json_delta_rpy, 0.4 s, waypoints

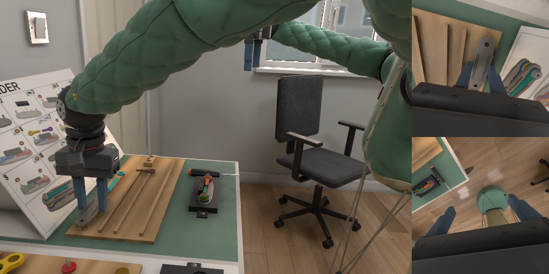R 537 84 1114, 0 0 -100, 0 -100 0, 110. L 752 562 851, 0 0 -100, 96 27 0, 33. Base. Camera 359 993 1190, 31 -89 -32, -94 -34 4

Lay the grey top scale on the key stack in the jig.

{"right": {"position": {"x": -0.1, "y": -0.1, "z": 0.1}}, "left": {"position": {"x": -17.2, "y": -15.6, "z": 23.9}, "rotation": {"roll": 0.1, "pitch": -0.1, "yaw": 0.0}, "grip": 0.01}}
